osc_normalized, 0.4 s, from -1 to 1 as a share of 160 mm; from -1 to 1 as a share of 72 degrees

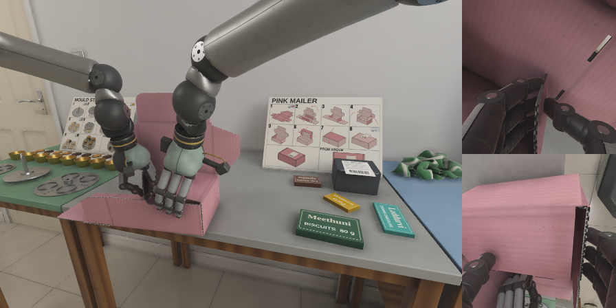R 482 -87 872, 23 34 -91, -96 -4 -26, 101, tips 0 -61 145, 23 58 147, 0 58 147, -23 58 146. L 535 67 821, 22 -7 -97, -52 83 -18, 0, tips 0 12 140, 23 -3 147, 0 -2 144, -23 0 144. Base. Camera 55 -365 1121, 90 32 -31, 33 -94 -2

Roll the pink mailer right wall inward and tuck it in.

[0.018, -0.012, -0.074, -0.132, 0.115, 0.033, -0.59, 0.000, 0.000, 0.000, 0.000, 0.000, 0.000, 0.000, 0.000, 0.000, 0.000, 0.000, 0.000, -0.001, 0.003, 0.006, 0.000, 0.000, 0.000, 1.00, 0.000, 0.000, 0.000, 0.000, 0.000, 0.000, 0.000, 0.000, 0.000, 0.000, 0.000, 0.000, 0.000, 0.000, 0.000]
